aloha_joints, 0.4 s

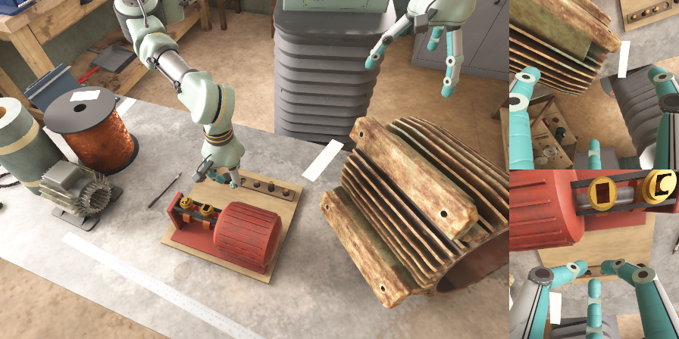R joints 86 38 -100 89 -120 92 -16, 540 -217 157, 0 2 -100, -76 -66 -1, 22, tips 0 -19 146, 16 10 147, -16 10 147. L joints 113 36 -88 112 -108 120 -53, 417 147 418, 0 0 -100, 0 -100 0, 142, tips 0 82 147, 71 -41 147, -71 -41 147. Torso joints 342. Camera 964 -51 768, -59 -14 -79, -16 99 -5
[1.979, 0.636, -1.540, 1.961, -1.877, 2.093, -0.928, 1.00, 0.000, 0.082, 0.147, 0.071, -0.041, 0.147, -0.071, -0.041, 0.147, 1.495, 0.658, -1.740, 1.561, -2.098, 1.599, -0.278, 0.15, 0.000, -0.019, 0.146, 0.016, 0.010, 0.147, -0.016, 0.010, 0.147, 0.342]

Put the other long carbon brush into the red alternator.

[1.979, 0.636, -1.540, 1.961, -1.877, 2.093, -0.928, 1.00, 0.000, 0.082, 0.147, 0.071, -0.041, 0.147, -0.071, -0.041, 0.147, 1.454, 0.543, -1.828, 1.774, -2.188, 1.518, -0.446, 0.15, 0.000, -0.019, 0.146, 0.016, 0.010, 0.147, -0.016, 0.009, 0.147, 0.342]
